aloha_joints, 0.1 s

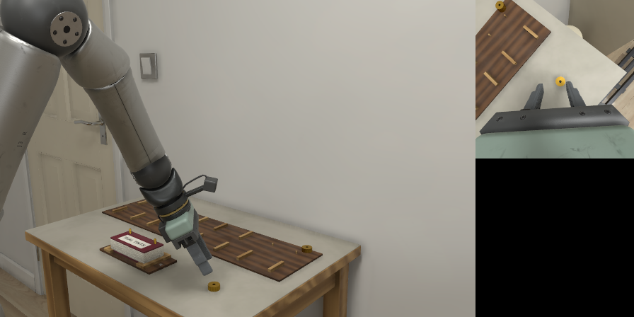R joints 56 24 61 133 -75 37 -72, 474 -76 56, 35 -27 -90, -70 -71 -6, 46. Torso joints 441. Base. Camera -134 -690 466, 74 64 -22, 65 -76 -1
[0.975, 0.417, 1.061, 2.314, -1.313, 0.652, -1.250, 0.42, 0.441, 0.000, 0.000, 0.000]

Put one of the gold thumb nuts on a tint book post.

[0.920, 0.428, 0.991, 2.336, -1.462, 0.673, -1.179, 0.42, 0.441, 0.000, 0.000, 0.000]
